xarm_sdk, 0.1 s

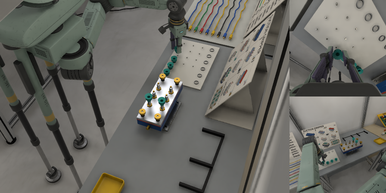R 472 398 906, 0 0 -100, 79 -62 1, 27. Base. Camera 1073 -720 2029, -39 53 -75, 85 52 -8
arm.set_servo_cartesian([472.5, 397.9, 906.4, 179.7, 0.1, 52.0])
arm.set_gripper_position(190)
base.move(0.0, 0.0, 0.0)

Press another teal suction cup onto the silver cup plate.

arm.set_servo_cartesian([484.4, 365.0, 934.4, 179.9, 0.2, 51.8])
arm.set_gripper_position(134)
base.move(0.0, 0.2, 0.0)
